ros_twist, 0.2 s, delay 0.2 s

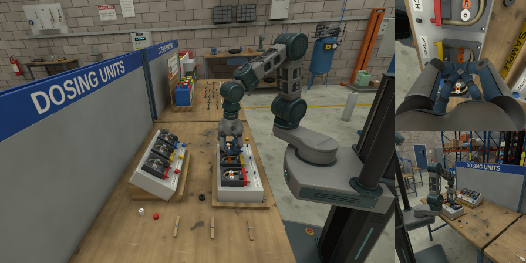R 412 73 133, 0 -1 -100, 88 -47 1, 11, tips 0 -13 157, 14 0 157, 0 16 157, -16 0 157. Base. Camera 318 803 612, 27 -84 -46, -96 -28 -5

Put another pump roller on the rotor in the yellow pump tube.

twist: {linear: {x: 0.000, y: 0.002, z: -0.003}, angular: {x: 0.00, y: 0.00, z: 0.00}}
gripper: {position: 0.000}
thumb: {thumb_x: 0.000, thumb_y: 0.000, thumb_z: 0.000}
index: {index_x: 0.000, index_y: 0.000, index_z: 0.000}
middle: {middle_x: 0.000, middle_y: 0.000, middle_z: 0.000}
ring: {ring_x: 0.000, ring_y: 0.000, ring_z: 0.000}
cmd_vel: {linear: {x: 0.000, y: 0.000}, angular: {z: 0.00}}
